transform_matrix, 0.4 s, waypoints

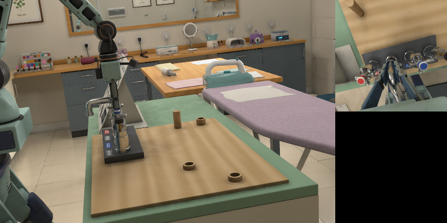R 403 43 115, 1 1 -100, 0 -100 -1, 21. Base. Camera 369 -1304 436, 15 96 -24, 98 -18 -10
matrix: 1.000 0.005 0.008 0.403 0.005 -1.000 0.006 0.043 0.008 -0.006 -1.000 0.115; gripper: 0.021
base: 0.000 0.000 0.000

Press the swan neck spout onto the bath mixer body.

matrix: 1.000 -0.005 0.010 0.402 -0.005 -1.000 0.000 0.044 0.010 0.000 -1.000 0.125; gripper: 0.012
